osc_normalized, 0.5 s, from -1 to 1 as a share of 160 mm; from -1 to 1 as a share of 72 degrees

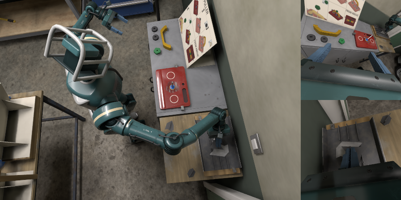R 506 -533 83, -20 -64 -74, -96 27 2, 3. L 294 331 250, 62 -59 -52, -53 -80 28, 110. Base. Camera 224 -544 1269, 3 33 -94, 91 -39 -11

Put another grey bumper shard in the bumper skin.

[0.013, -0.033, -0.067, -0.001, -0.003, -0.023, 1.00, 0.000, 0.000, 0.000, 0.000, 0.000, 0.000, -1.00, 0.000, 0.000, 0.000]
